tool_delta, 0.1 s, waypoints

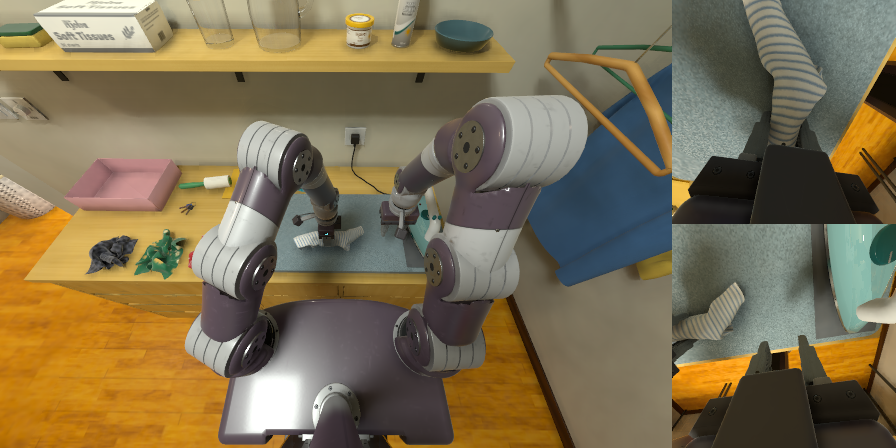R 172 597 356, 0 100 0, 100 0 0, 40. L -30 689 386, 0 100 0, 0 0 -100, 37. Base. Head 0 57. Camera 1640, 0 84 54, 100 0 0

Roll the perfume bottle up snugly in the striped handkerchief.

R500500500 L500519510500500501491 B500499500 E500499
